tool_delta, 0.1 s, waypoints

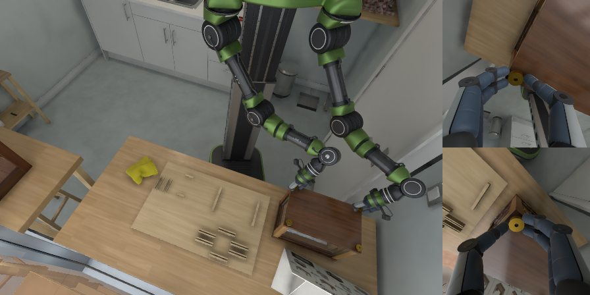R 408 969 435, -1 100 0, 88 1 47, 22, tips 0 -21 144, 12 18 146, -12 18 146. L 683 969 337, 0 100 0, -100 0 -5, 24, tips 0 21 145, 12 -20 146, -12 -20 146. Base. Camera 2038, 5 83 55, 100 -6 0

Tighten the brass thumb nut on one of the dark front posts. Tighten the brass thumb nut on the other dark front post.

R500500500500500489499t500500500i500499500m500500500 L500500500500500490499t500499500i500501500m500500500 B500500500
